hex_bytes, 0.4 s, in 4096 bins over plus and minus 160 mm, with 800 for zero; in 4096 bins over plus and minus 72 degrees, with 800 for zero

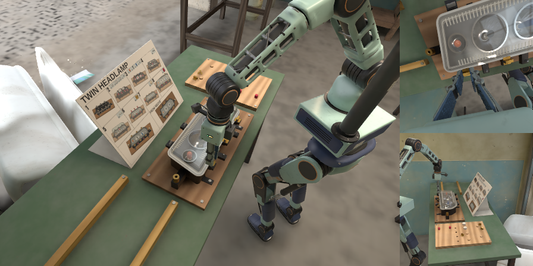R 83 660 494, 1 100 0, 45 -1 89, 20. Base. Camera 765, 5 74 67, 100 -6 0

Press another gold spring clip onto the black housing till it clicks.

7FD7FF883800800800F27800800800
